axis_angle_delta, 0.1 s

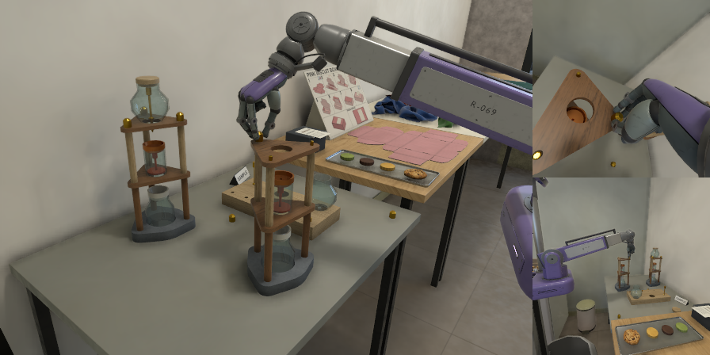R 668 67 329, -1 0 -100, 65 76 0, 12, tips 15 34 121, 24 61 122, 5 61 122, -8 29 64, -17 31 56. Base. Camera 355 849 587, 32 -86 -40, -93 -36 2

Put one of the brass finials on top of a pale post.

position: 0.0 0.0 -0.7; gripper: 0.0; thumb: 0.1 1.5 -0.6; index: -0.1 -0.6 -0.1; middle: 0.0 -1.0 -0.4; ring: 0.0 0.0 -0.1; little: 0.0 0.0 0.1
base: 0.0 0.0 0.0
